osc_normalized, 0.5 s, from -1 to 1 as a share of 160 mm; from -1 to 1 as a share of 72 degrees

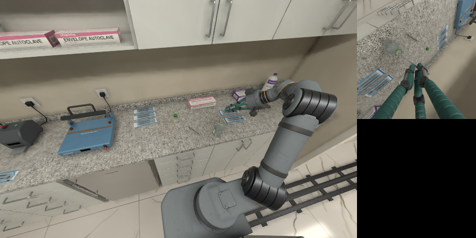R 502 -300 281, 52 45 -73, -31 89 33, 10. Camera 18 150 792, 67 -17 -72, -24 -97 0

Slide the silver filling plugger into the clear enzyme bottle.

[-0.020, -0.016, -0.404, 0.000, 0.000, 0.000, 0.89]
